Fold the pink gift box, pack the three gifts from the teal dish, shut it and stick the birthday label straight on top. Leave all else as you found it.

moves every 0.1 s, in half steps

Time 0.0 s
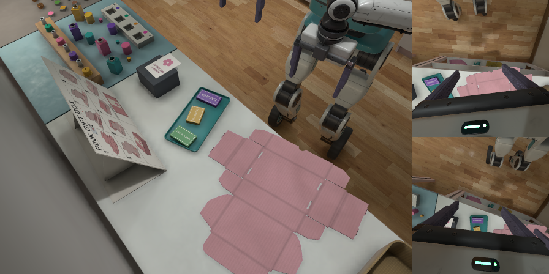C557 R524665479500600500579500438128e518581552 L574679410500600500579500438128e647621398

hold
B504500502
B513500507
B525500514
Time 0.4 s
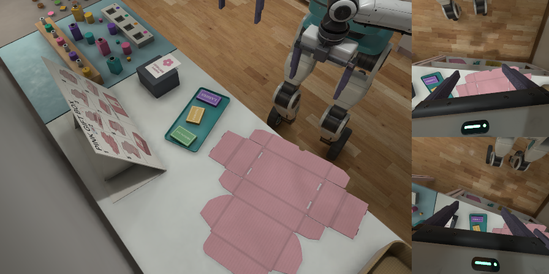C557 R522664475500600499580500439128e516581550 L573678407500600500580500440128e647621397

B537501521
B547501527
B555502531
L501502498 B560502534
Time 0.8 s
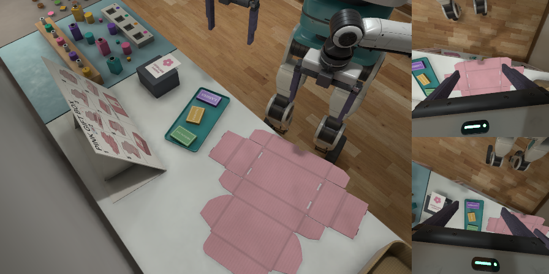C557 R513665447500600500584500446128e502581524 L570678384500600500585500447128e645621382

B562502535
R501500498 B562502535
B559502533
B553501530
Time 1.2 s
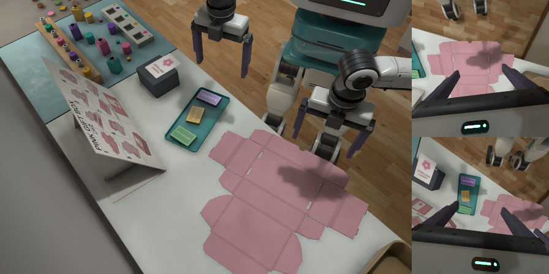C557 R506665412500600500590500456128e487581487 L569679355500600500590500456128e644621361

B544501526
B534501520
B523501513
L499498502 B511500506
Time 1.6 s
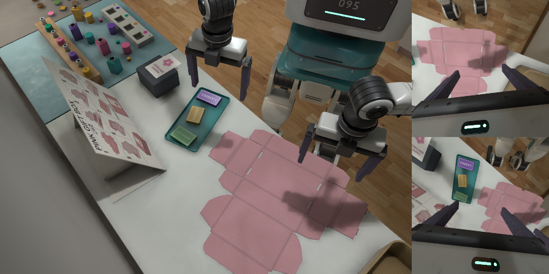C557 R504665394500600500592500461128e480581464 L570679340500600500592500461128e645621349

hold
hold
L501498503
hold
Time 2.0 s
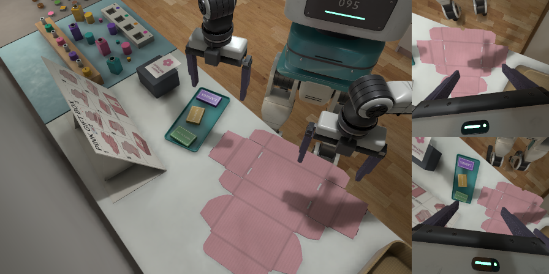C557 R504665395500600500592500461128e479581464 L570679341500600500592500461128e644621349

hold
R499500502
hold
hold
hold
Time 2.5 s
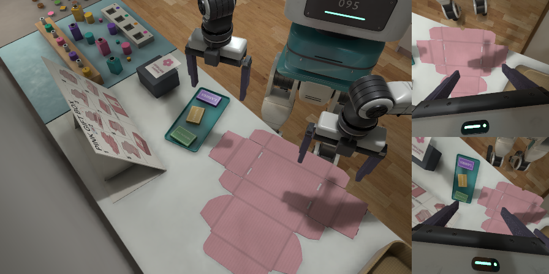C557 R504665395500600500592500461128e479581464 L570679341500600500592500461128e644621349

R497500501
R490500505500504500500
R477498511499508502500
R466498517497514501500
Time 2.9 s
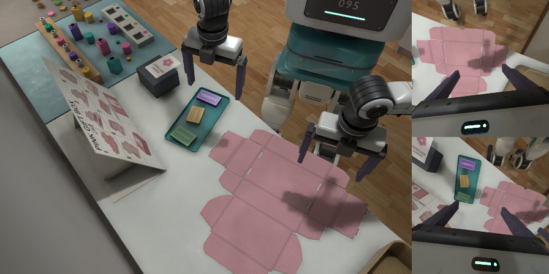C557 R500664396499600499590500457128e478582466 L570679341500600500592500461128e644621349

R456498527497520501500
R447500536497522503500e492512550
R442504543497526501500
R442510549498530499500
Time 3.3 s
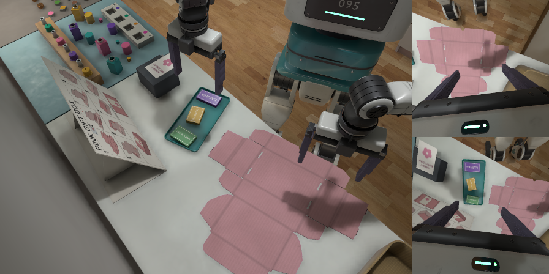C557 R488665405499600497580499440128e475586478 L570679341500600500592500461128e644621349

R445520552499532497500e486540563
R452528555499530496500e486548561
R465536555500530494500e484562562
R480548550500528489500e484574556
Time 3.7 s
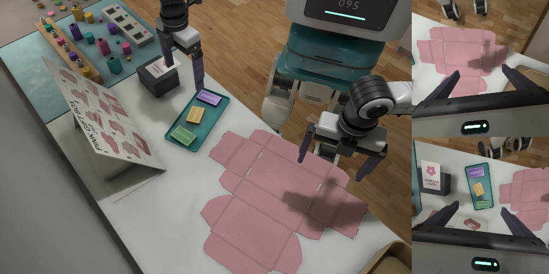C557 R479672416503600496564495423128e471598493 L570678341500600500592500461128e644621349

R496558541500526487500e486584546
R513564530501520485500e487592531
R531566515502514484500e487598519
R547564500502510484500e486598497
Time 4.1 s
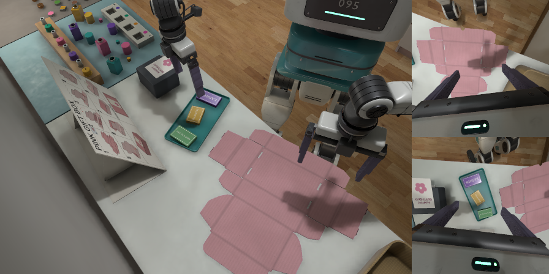C557 R483686421515599494551487415128e468619500 L570679341500600500592500461128e644621349

R562562488503504486500e486602480
R573556475502496488500e490604464
R581546463500490489500e493592444
R585536459500486494500e495578432
